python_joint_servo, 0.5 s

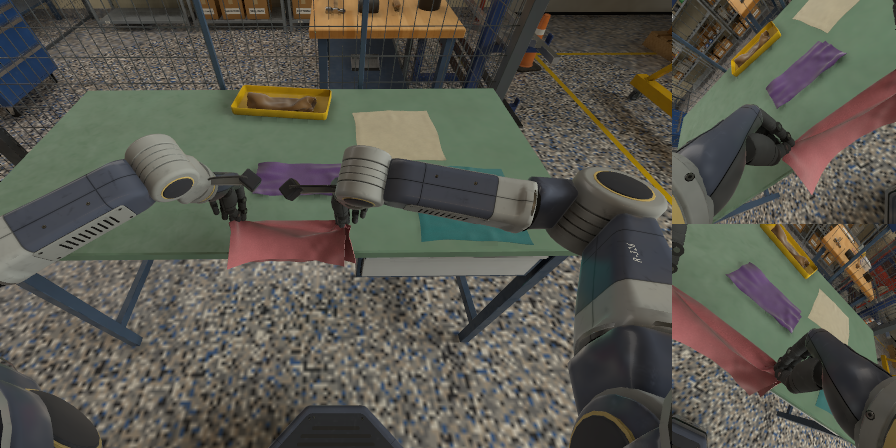R joints 21 79 -89 98 48 -82 74, 496 -13 967, -7 0 -100, 99 8 -7, 0, tips 17 43 123, 22 49 125, 5 49 126, -12 47 122, -28 49 110. L joints 57 78 -88 107 56 -73 49, 501 204 974, -9 -1 -100, -99 6 9, 0, tips 15 -48 122, 23 -51 126, 3 -46 125, -13 -47 121, -28 -49 110. Torso joints 602. Base. Head 0 52. Camera 109 1 1456, 61 0 -79, 0 -100 0
right.servo_j([0.363, 1.384, -1.554, 1.715, 0.834, -1.439, 1.291])
right.gripper.move(0.000)
right.move_thumb(0.017, 0.043, 0.123)
right.move_index(0.022, 0.049, 0.125)
right.move_middle(0.005, 0.049, 0.126)
right.move_ring(-0.012, 0.047, 0.122)
right.move_little(-0.028, 0.049, 0.110)
left.servo_j([0.987, 1.368, -1.539, 1.864, 0.976, -1.267, 0.856])
left.gripper.move(0.000)
left.move_thumb(0.015, -0.048, 0.122)
left.move_index(0.023, -0.051, 0.126)
left.move_middle(0.003, -0.046, 0.125)
left.move_ring(-0.013, -0.047, 0.121)
left.move_little(-0.028, -0.049, 0.110)
torso.move(0.602)
base.move(0.000, 0.000, 0.000)
head.move(-0.001, 0.909)

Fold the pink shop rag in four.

right.servo_j([0.328, 1.358, -1.538, 1.538, 0.894, -1.373, 1.164])
right.move_thumb(0.019, 0.069, 0.110)
right.move_index(0.019, 0.032, 0.117)
right.move_middle(0.005, 0.040, 0.121)
right.move_ring(-0.012, 0.048, 0.122)
left.servo_j([0.895, 1.363, -1.551, 1.686, 1.030, -1.238, 0.779])
left.move_thumb(0.019, -0.072, 0.109)
left.move_index(0.019, -0.034, 0.117)
left.move_middle(0.005, -0.038, 0.120)
left.move_little(-0.028, -0.050, 0.110)
